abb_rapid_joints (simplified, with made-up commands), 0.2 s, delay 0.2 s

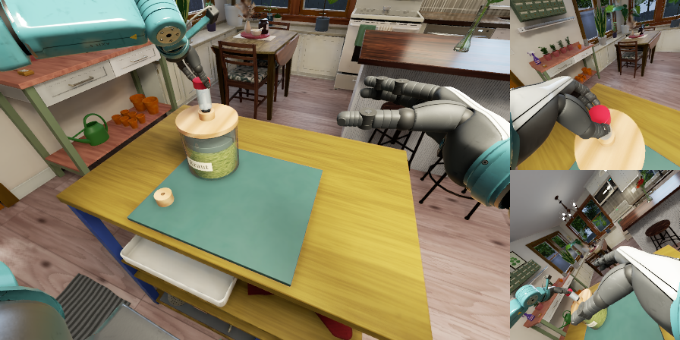R joints 55 26 -41 140 -152 68 -52, 400 26 407, 14 99 -7, 99 -15 -3, 96, tips 15 -12 123, 21 106 124, 4 106 125. L joints 127 58 -120 93 -116 70 -70, 588 420 308, 44 -18 -88, -45 -89 -5, 40, tips 15 -17 125, 21 -72 125, 4 -72 126. Torso joints 449. Camera 105 35 531, 67 31 -67, 42 -91 0
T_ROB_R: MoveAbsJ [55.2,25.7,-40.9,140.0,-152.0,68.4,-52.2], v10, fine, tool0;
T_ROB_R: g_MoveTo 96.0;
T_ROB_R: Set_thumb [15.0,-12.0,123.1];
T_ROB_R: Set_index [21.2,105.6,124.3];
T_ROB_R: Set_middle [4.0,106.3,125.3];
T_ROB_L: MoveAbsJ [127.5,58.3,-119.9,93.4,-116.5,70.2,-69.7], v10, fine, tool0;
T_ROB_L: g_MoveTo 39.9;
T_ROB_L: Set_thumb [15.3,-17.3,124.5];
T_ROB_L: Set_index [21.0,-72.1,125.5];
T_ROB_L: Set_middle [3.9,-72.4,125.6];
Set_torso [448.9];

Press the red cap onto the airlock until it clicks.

T_ROB_L: MoveAbsJ [126.3,58.6,-120.2,94.0,-117.6,69.5,-68.5], v40, fine, tool0;
T_ROB_L: g_MoveTo 24.8;
T_ROB_L: Set_thumb [15.4,-26.8,123.4];
T_ROB_L: Set_index [20.6,-65.5,124.4];
T_ROB_L: Set_middle [4.3,-68.0,124.2];
